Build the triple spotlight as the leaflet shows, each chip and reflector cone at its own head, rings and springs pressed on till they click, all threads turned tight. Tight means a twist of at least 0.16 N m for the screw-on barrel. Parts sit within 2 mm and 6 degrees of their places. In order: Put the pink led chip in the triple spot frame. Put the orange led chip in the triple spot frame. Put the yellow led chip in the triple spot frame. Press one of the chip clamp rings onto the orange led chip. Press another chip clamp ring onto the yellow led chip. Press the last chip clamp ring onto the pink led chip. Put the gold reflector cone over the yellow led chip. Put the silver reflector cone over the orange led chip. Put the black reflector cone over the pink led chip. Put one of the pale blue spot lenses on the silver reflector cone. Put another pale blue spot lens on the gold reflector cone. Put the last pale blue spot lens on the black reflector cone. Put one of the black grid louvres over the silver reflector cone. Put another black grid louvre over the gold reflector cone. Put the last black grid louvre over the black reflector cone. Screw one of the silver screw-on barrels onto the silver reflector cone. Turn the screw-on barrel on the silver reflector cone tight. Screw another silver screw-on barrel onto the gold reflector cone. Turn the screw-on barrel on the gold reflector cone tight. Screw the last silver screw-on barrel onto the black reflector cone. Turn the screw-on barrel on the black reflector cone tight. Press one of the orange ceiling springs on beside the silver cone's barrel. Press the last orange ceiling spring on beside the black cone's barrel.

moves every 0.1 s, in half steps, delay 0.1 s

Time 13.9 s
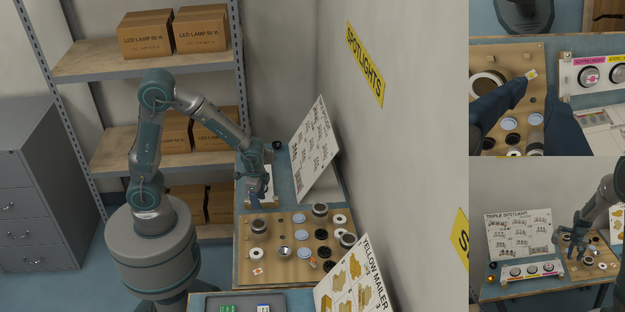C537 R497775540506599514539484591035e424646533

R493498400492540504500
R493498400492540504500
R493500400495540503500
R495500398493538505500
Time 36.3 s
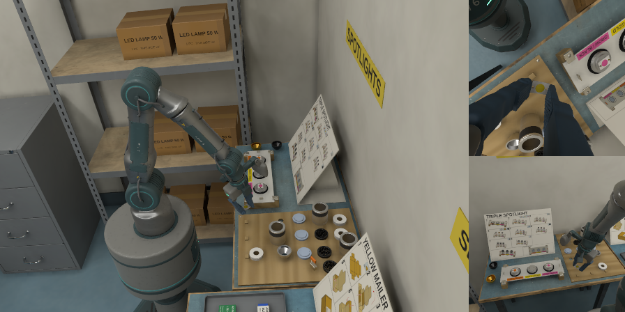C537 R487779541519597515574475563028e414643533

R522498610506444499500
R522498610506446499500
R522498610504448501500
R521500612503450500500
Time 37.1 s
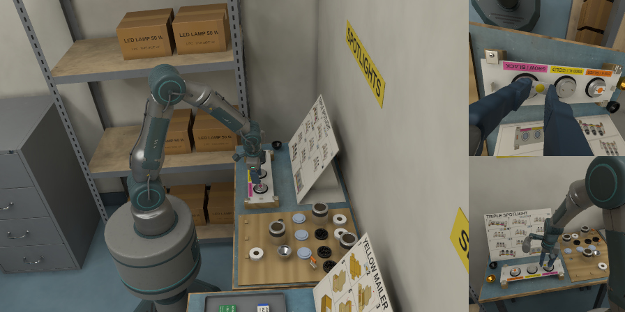C537 R496779586504597524515476596028e431649547

R513512570503484500500
R508514545503492500500
R504508521
R501502506
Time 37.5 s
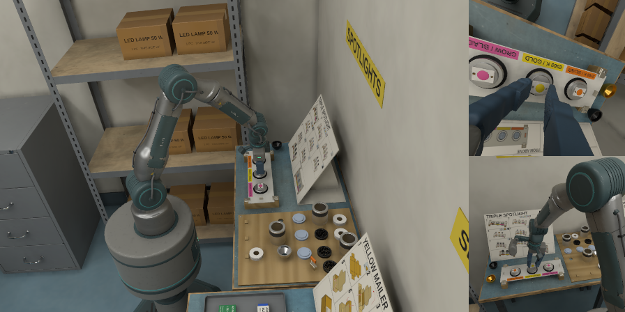C537 R499781601500597525502475597028e437653555

hold
hold
hold
R498502499
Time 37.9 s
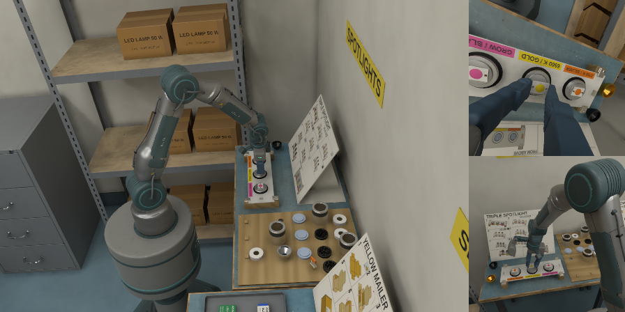C537 R500782602500597526502474597028e438654555

R500504497
R500506497
hold
R497502497
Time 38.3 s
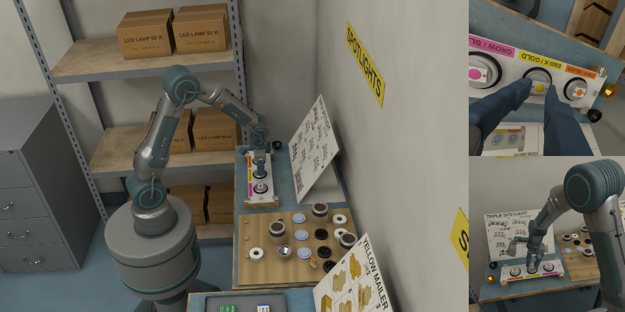C537 R500783602500597526502474597028e438654555

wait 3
R498496499
hold
hold
R498496496
hold
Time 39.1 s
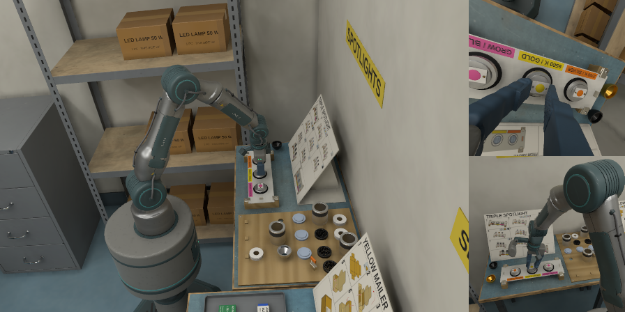C537 R500783602500597526502474597028e438654556

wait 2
R498498499
R498500499
R498502499
R498504499
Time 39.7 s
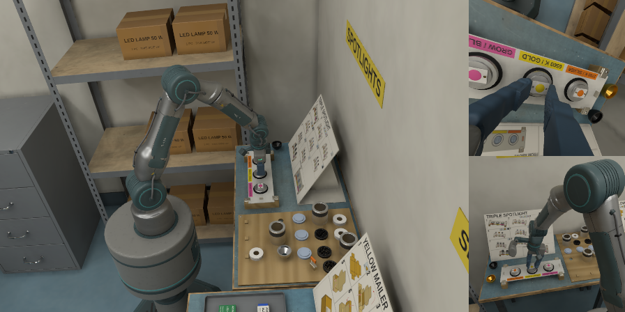C537 R500783601500597526502474597028e438654555

hold
R498502499501500498504
hold
R497500497500500500500
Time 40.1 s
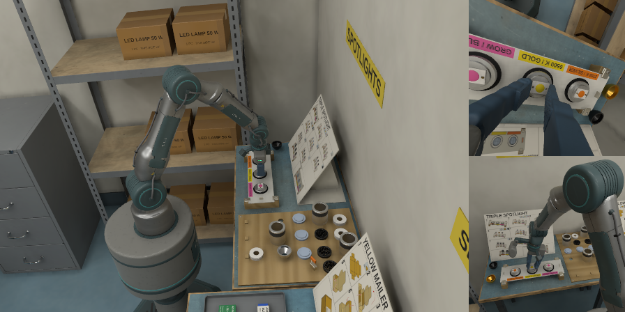C537 R500784601501597526501474597028e439654556

hold
hold
hold
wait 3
R498480499
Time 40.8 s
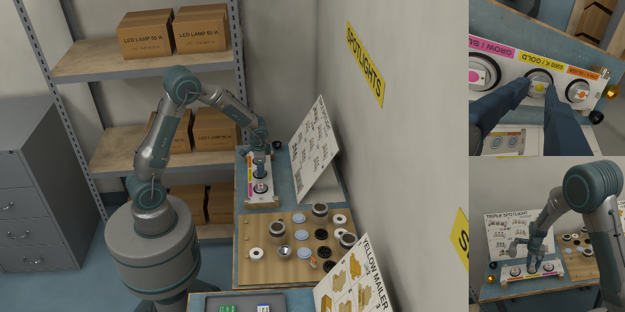C537 R500785601500597526501474597032e439654556

R500462497500498500500
R507454482500492500500
R514460463498484499528
R525472433497470500500
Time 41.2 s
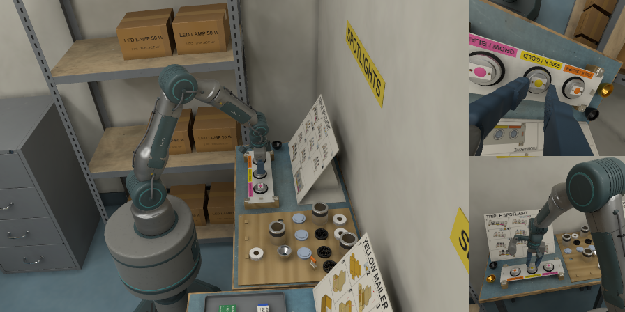C537 R500779600500597526499474597032e436653554

R532482413496458499500
R537492399493446499500
R537496396491438498500
R539500398493432497500
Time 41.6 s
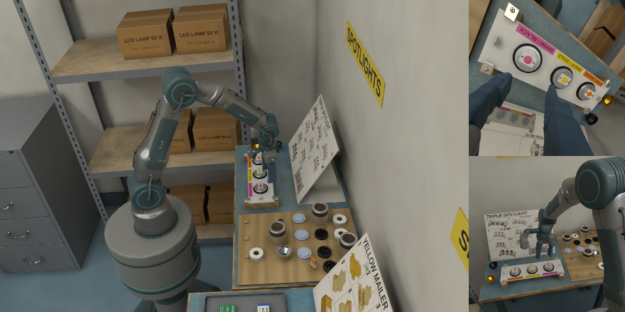C537 R507775584494597522472477593060e439653548

R539498398494428495500
R540500399492426494500
R543498401492424494500
R548500408493422492500
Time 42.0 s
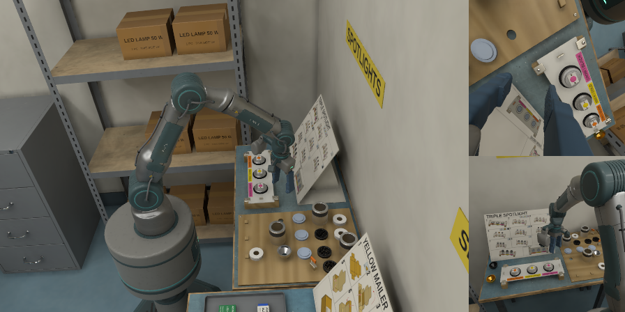C537 R515775563488598513429483569060e446656542

R556500411495422491500
R564500418495424491500
R573498422496424489500
R582500433499426489500
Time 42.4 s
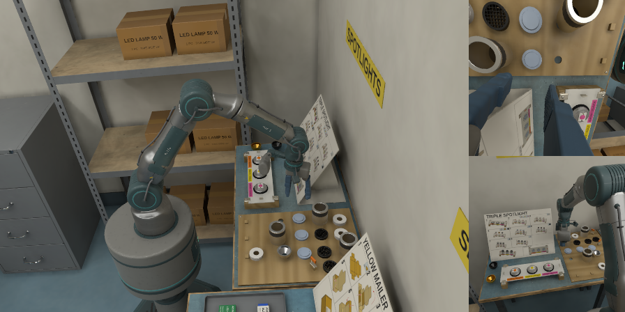C537 R527775545490599504403489521060e453660537

R589500440499428489500
R597500450500434490500
R598500458502440491500
R596502464501452493500
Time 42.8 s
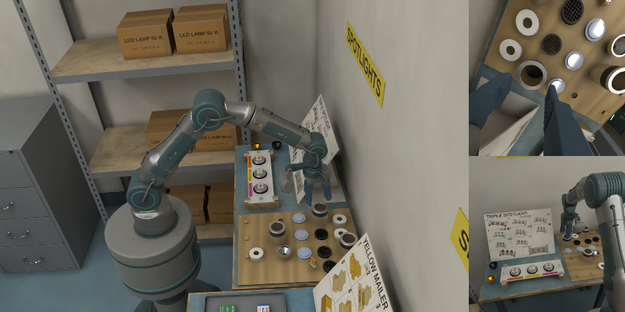C537 R545775532495600500404496471060e463668533

R585506468501462493500
R563510476501476496500
R540512486501488496500
R518508497
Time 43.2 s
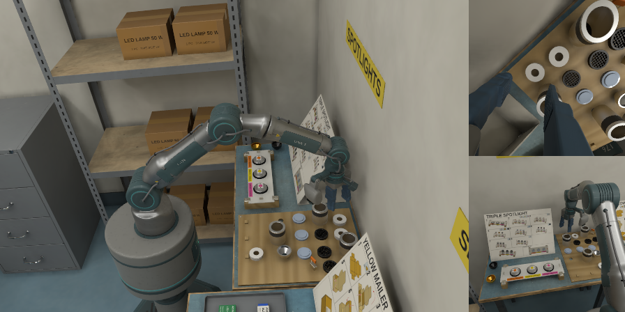C537 R562777525498600500417499445060e473680529

hold
R499498502
hold
hold
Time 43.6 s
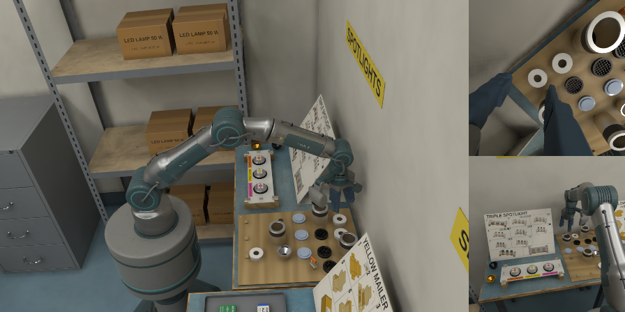C537 R565778524500600500417500444060e475682529

hold
hold
R497498503
hold
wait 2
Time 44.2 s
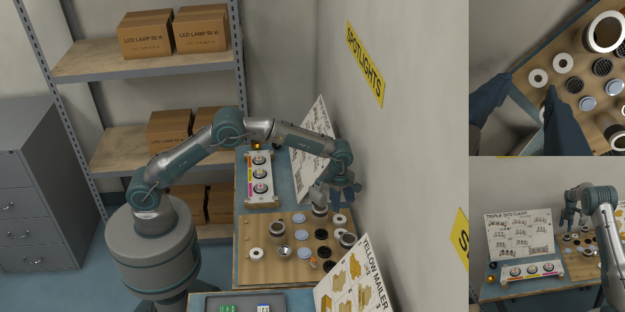C537 R565778524500600500417500444060e475682529

R496510499
R494522498
R494536498
R496542499
R494548501
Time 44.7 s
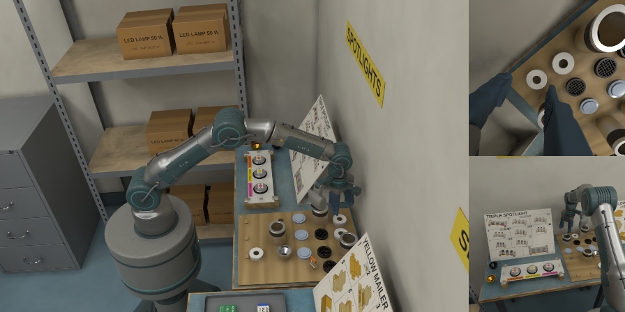C537 R564782524500600500417500444060e476683529

R497548500
R497542500
R497534500
R499522502
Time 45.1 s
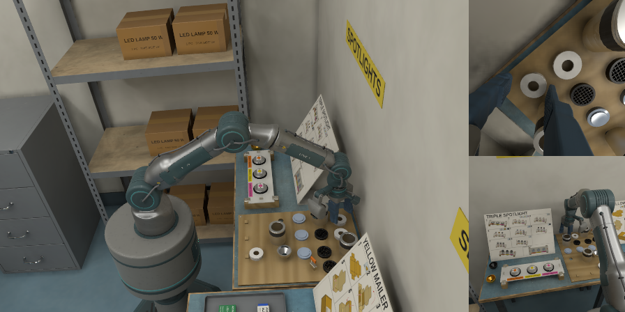C537 R564793524500600500417500444060e478687529

R500514503
R500504503
hold
R497496500500500500460
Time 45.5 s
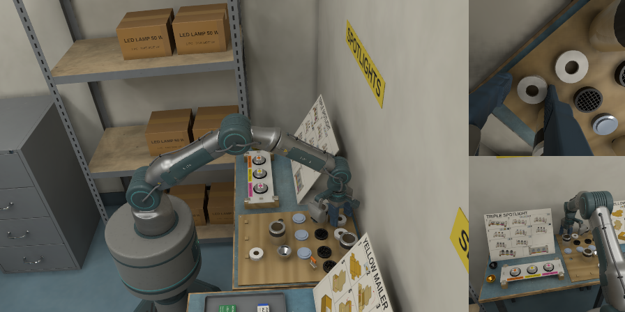C537 R564797524500600500417500444060e480689529

R497498500500500500460
R499498502500500500460
R499498502500500500460
R499496502500500500490
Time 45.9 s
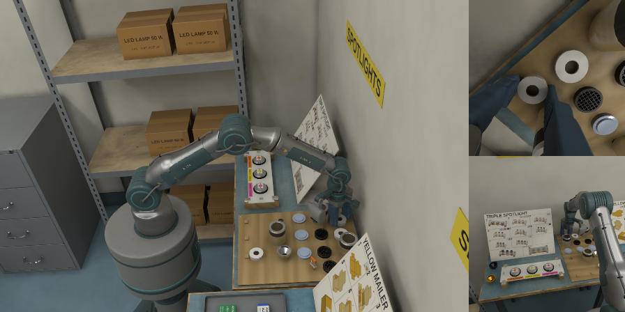C537 R564797524500600500417500444049e480689529

R497496500500500500490
R498498499500500500490
R498498499
hold
hold
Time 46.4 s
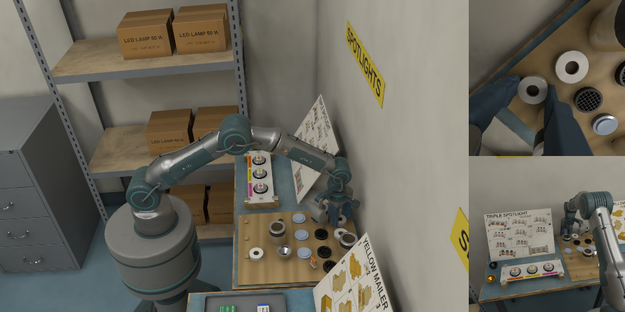C537 R564797524499600500417500444048e480689529

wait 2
R497474500
R497446500
R499416502
R492404504
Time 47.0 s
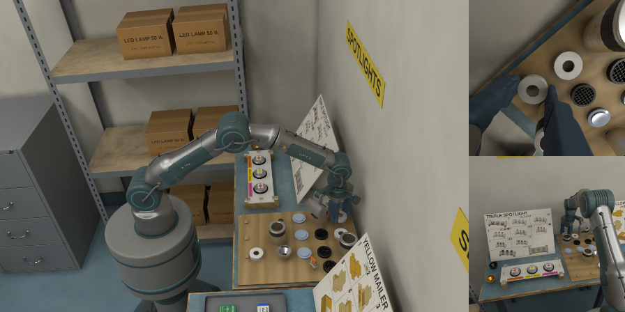C537 R564790524500600500417500444048e478687529

R465414515
R430436526
R406464537
R396484540
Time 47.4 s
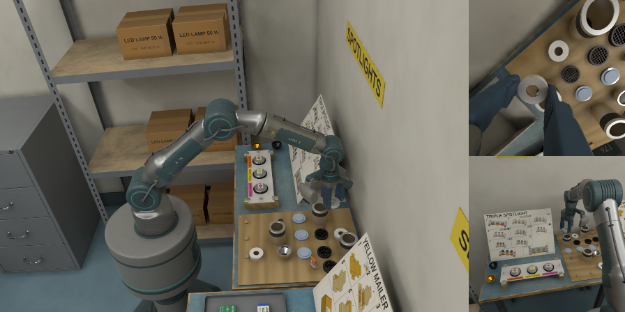C537 R555775528500600500417500444048e469675531

R394496543
R396498547
R401496554
R406498563
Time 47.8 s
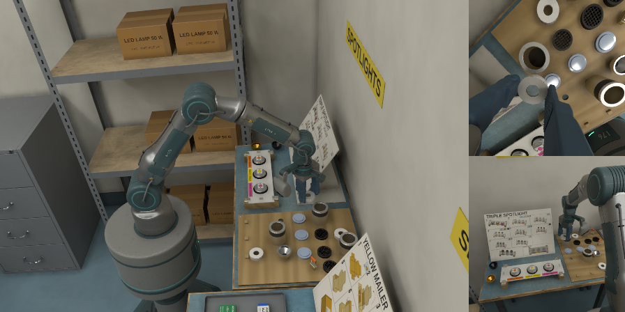C537 R534774537500600500417500444048e454661535

R413498574
R421498583
R435496591
R444498596
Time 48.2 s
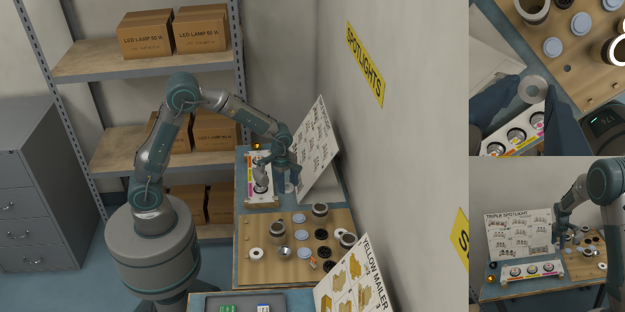C537 R517774553500600500417500444048e442653540

R453498603
R459498606
R463496606
R465498608
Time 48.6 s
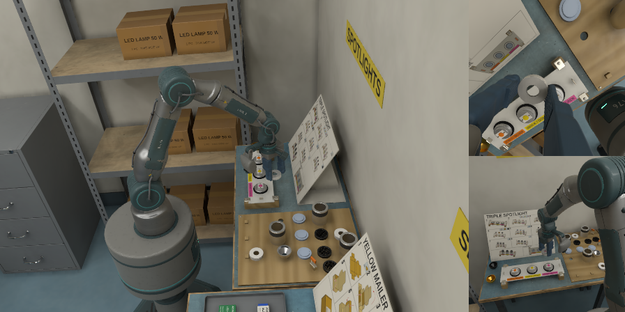C537 R507774574500600500417500444048e436652548

R466498609
R466498609
R466498609
R466500606
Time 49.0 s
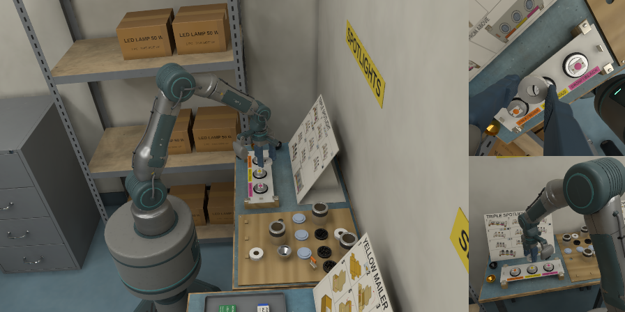C537 R500774596500600500417500444048e435652557

R470512599
R472524586
R482534557
R490534528502500501500
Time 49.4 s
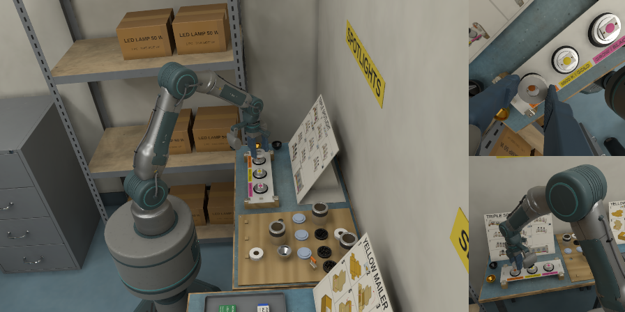C537 R494778616499600500417499444048e435656567

R497520507
R500506500
hold
hold
hold
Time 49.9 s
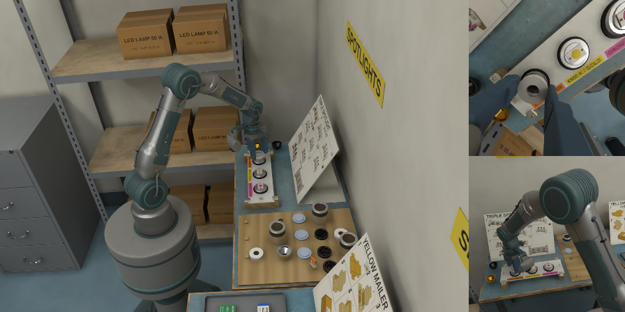C537 R494782618499600500417499444048e437658570

hold
R498496496
hold
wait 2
R498502499
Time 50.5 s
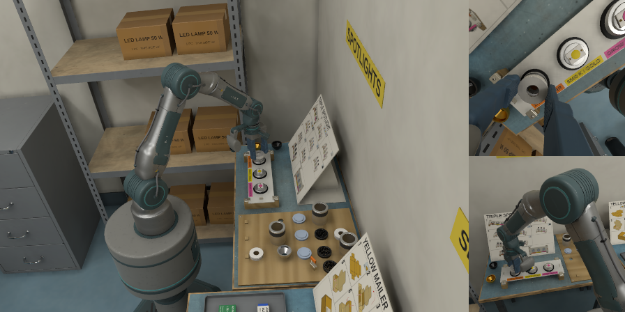C537 R494782618499600500417499444048e437658570

R499504502
R499510502
R498512499
R497512497
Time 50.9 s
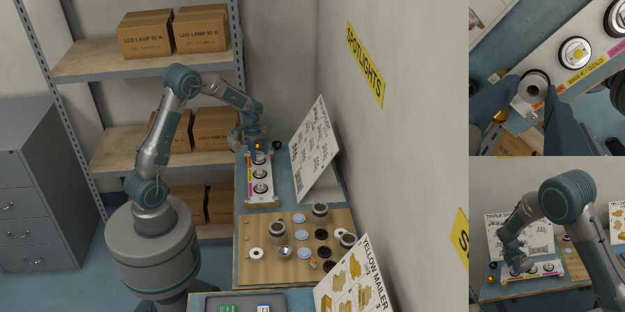C537 R494783618499600500417499444048e437659571

R498510499
R498510499
R498512499
R497514497
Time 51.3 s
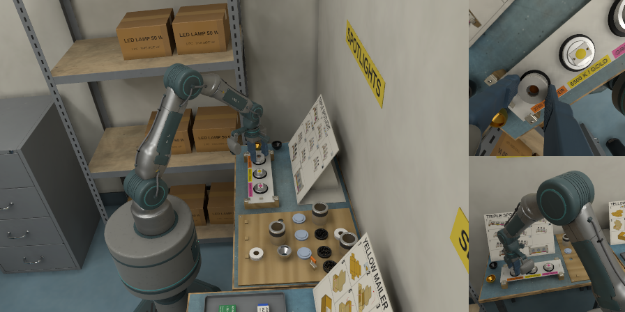C537 R494786618499600501417500444048e438660571

R497516497
R497512497
R500506497
R500500497
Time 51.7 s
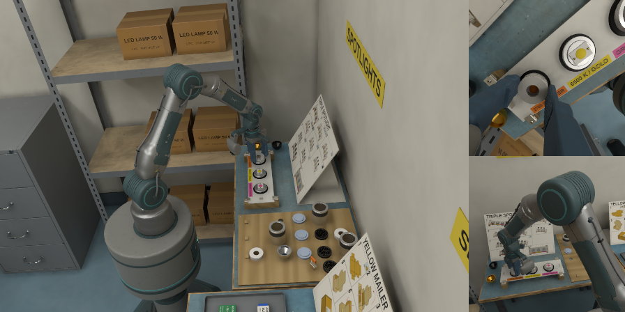C537 R493786618500600501417500444048e439660572

R498496499
R498494499
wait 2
R500494497499500502510
hold
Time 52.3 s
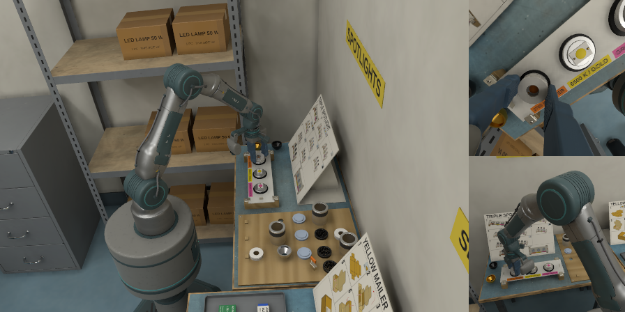C537 R493786618499600501417500444048e438659571

hold
hold
R498496499500500500500
hold
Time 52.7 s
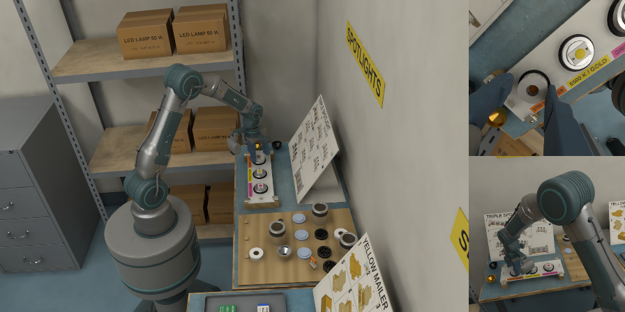C537 R493786618499600500417499444058e438660571

R498488499
R497472497
R500456487
R508450468500502500500
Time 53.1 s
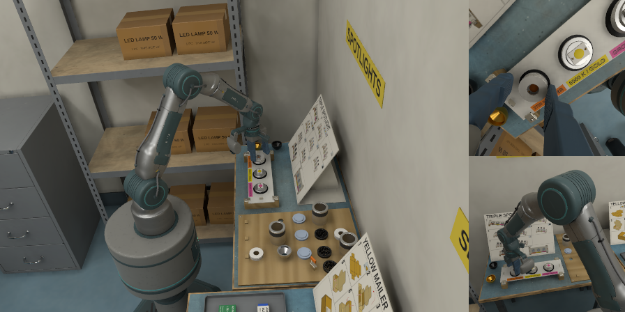C537 R493784618499600501417499444058e437659571

R519460441500506500500
R530476414500510500500
R536488398500512500500
R538494392500514500500
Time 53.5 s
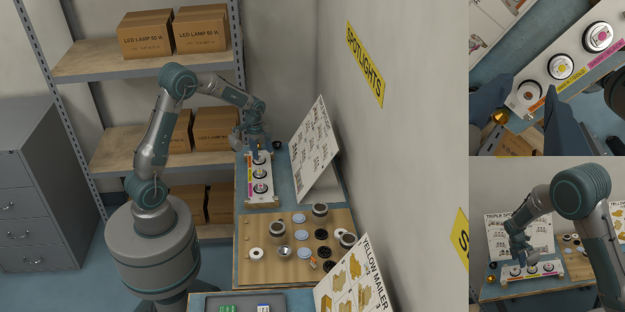C537 R497776607499600501415500447058e435655563

R538496392500516500500
R539498390498518499500
R539498390498518499500
R538498392497520500500
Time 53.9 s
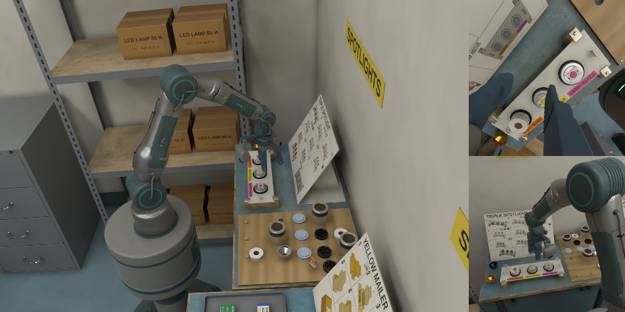C537 R506775585499600502410500457058e437653553

R538498392497520500500
R541498392498522499500
R542498393498522499500
R545498395498520499500
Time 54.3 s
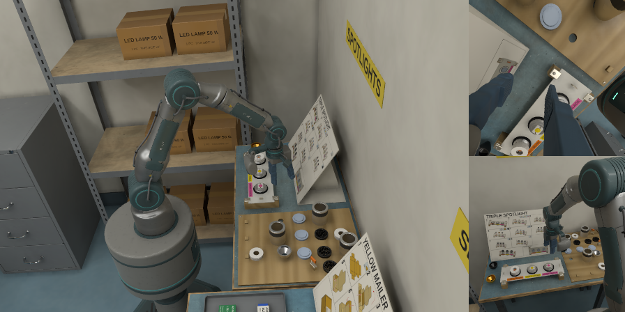C537 R514775563499600502405499470058e441653545

R551500398497520497500
R557500400497520500500
R564498405497520500500
R571498411498520499500
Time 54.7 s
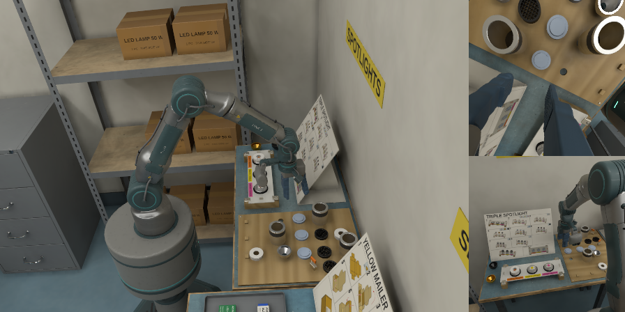C537 R525775541499600501401499485058e447657537

R578498419497520497500
R586500425497518497500
R589504430498516499500
R591512435498516499500
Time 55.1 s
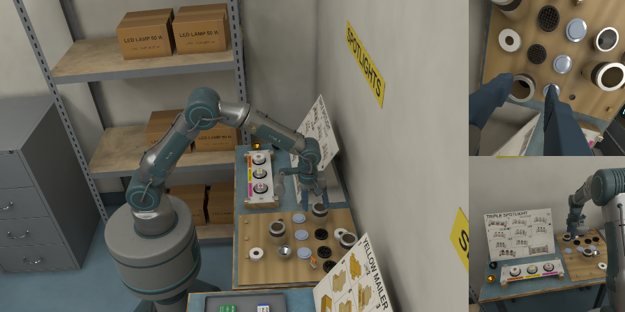C537 R541775524499600501400499498058e458665529

R581530444498514499500
R565554457498510499500
R543562473500508497500
R520554488
